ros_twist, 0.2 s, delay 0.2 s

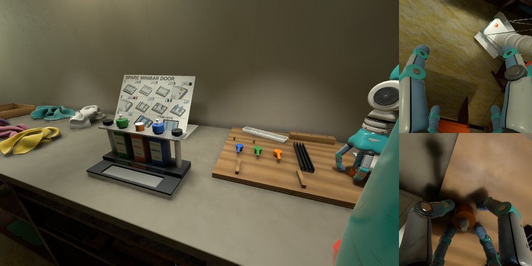R 77 -639 835, 1 0 -100, 100 6 1, 47, tips 0 -31 123, 30 0 123, 0 30 124, -30 0 123. L 346 300 1219, 0 0 -100, 0 -100 0, 126, tips 0 73 123, 73 0 123, 0 -73 123, -73 0 123. Base. Head -46 23. Camera 141 -66 1110, 64 -66 -39, -72 -70 0

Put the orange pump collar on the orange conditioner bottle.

right_twist: {linear: {x: 0.000, y: 0.000, z: 0.000}, angular: {x: 0.00, y: 0.00, z: 0.00}}
right_gripper: {position: 0.032}
right_thumb: {thumb_x: 0.000, thumb_y: 0.015, thumb_z: 0.000}
right_index: {index_x: -0.016, index_y: 0.000, index_z: 0.000}
right_middle: {middle_x: 0.000, middle_y: -0.016, middle_z: 0.000}
right_ring: {ring_x: 0.016, ring_y: 0.000, ring_z: 0.000}
left_twist: {linear: {x: 0.000, y: 0.000, z: 0.000}, angular: {x: 0.00, y: 0.00, z: 0.00}}
left_gripper: {position: 0.126}
left_thumb: {thumb_x: 0.000, thumb_y: 0.000, thumb_z: 0.000}
left_index: {index_x: 0.000, index_y: 0.000, index_z: 0.000}
left_middle: {middle_x: 0.000, middle_y: 0.000, middle_z: 0.000}
left_ring: {ring_x: 0.000, ring_y: 0.000, ring_z: 0.000}
cmd_vel: {linear: {x: 0.000, y: 0.000}, angular: {z: 0.00}}
head: {pan: 0.00, tilt: 0.00}
